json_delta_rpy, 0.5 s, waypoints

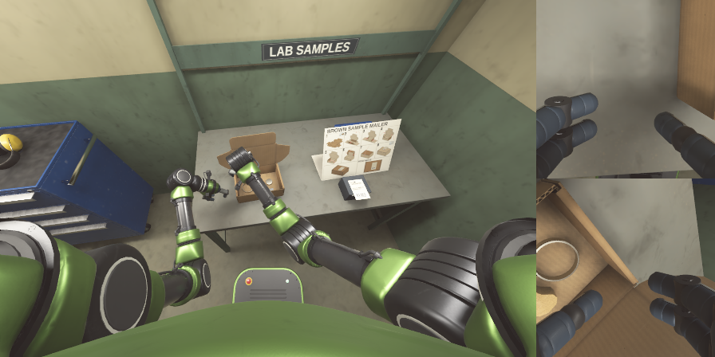R 570 143 164, 40 43 -81, 22 81 54, 36, tips 0 -27 146, 12 26 146, -12 26 146. L 490 246 103, 15 -9 -99, 7 -99 10, 44, tips 0 31 146, 12 -30 146, -12 -30 147. Base. Head 0 58. Camera 101 5 891, 53 0 -85, 0 -100 0

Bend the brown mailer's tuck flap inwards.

{"right": {"position": {"x": 0.5, "y": -1.4, "z": -0.3}, "thumb": {"thumb_x": 0.0, "thumb_y": -0.2, "thumb_z": 0.2}, "index": {"index_x": 0.0, "index_y": 0.7, "index_z": 0.2}, "middle": {"middle_x": 0.0, "middle_y": -0.8, "middle_z": -0.1}}, "left": {"position": {"x": 0.6, "y": -1.3, "z": 0.0}, "rotation": {"roll": 0.1, "pitch": 0.0, "yaw": 0.0}, "thumb": {"thumb_x": 0.0, "thumb_y": -0.1, "thumb_z": 0.0}, "index": {"index_x": 0.0, "index_y": 0.5, "index_z": 0.3}, "middle": {"middle_x": 0.0, "middle_y": -0.1, "middle_z": -0.1}}, "base": {"forward": -2.9, "left": 9.6, "turn_left": -1.2}}
